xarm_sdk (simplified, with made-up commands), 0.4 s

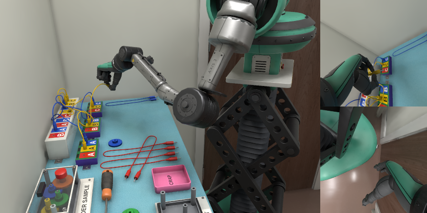R -21 -270 450, -68 -6 -73, 73 -6 -68, 96, tips 15 -12 123, 21 106 124, 4 106 125, -13 107 122, -28 104 102. L 519 159 947, 34 9 -93, -84 49 -26, 1, tips 18 -35 106, 18 -57 107, 6 -45 64, -10 -43 56, -22 -42 51. Base. Camera -103 953 1319, 40 -81 -42, -90 -43 -3
right.set_servo_cartesian([-21.4, -270.5, 449.7, -137.1, 4.7, 89.7])
right.set_gripper_position(850)
right.move_thumb(15.0, -12.1, 123.0)
right.move_index(21.1, 105.7, 124.2)
right.move_middle(4.0, 106.4, 125.3)
right.move_ring(-12.5, 106.7, 121.6)
right.move_little(-28.2, 104.4, 102.2)
left.set_servo_cartesian([518.9, 159.0, 947.5, -164.6, 14.2, -116.3])
left.set_gripper_position(6)
left.move_thumb(18.0, -35.2, 106.1)
left.move_index(18.5, -57.0, 107.4)
left.move_middle(6.2, -44.8, 63.8)
left.move_ring(-10.2, -42.6, 56.0)
left.move_little(-21.8, -41.7, 51.0)
base.move(0.0, 0.0, 0.0)

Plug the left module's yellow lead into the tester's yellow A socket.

right.set_servo_cartesian([-21.4, -270.4, 449.7, -137.1, 4.7, 89.7])
right.move_thumb(14.9, -12.0, 123.1)
right.move_index(21.1, 105.6, 124.3)
right.move_middle(3.9, 106.3, 125.3)
right.move_ring(-12.6, 106.7, 121.6)
left.set_servo_cartesian([581.9, 219.1, 971.5, -162.9, 35.8, -126.6])
left.set_gripper_position(0)
left.move_thumb(18.8, -43.9, 101.5)
left.move_index(20.2, -48.3, 103.4)
left.move_middle(6.2, -44.8, 62.8)
left.move_ring(-10.4, -42.2, 56.4)
left.move_little(-21.4, -41.7, 51.0)
